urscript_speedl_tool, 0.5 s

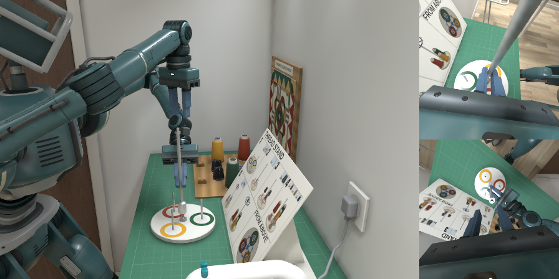R -84 243 916, 0 100 -1, -75 1 66, 36. L -92 464 921, 4 65 -76, -100 1 -5, 9. Base. Camera 605, 0 33 94, 100 1 0

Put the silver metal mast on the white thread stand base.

speedl(in_tool([0.004, 0.000, 0.028, 0.00, 0.00, 0.00]), a=5) # right
rq_move(172) # right
speedl(in_tool([-0.006, 0.000, 0.007, 0.00, 0.00, 0.00]), a=5) # left
rq_move(255) # left
set_base([0.000, 0.000, 0.000])
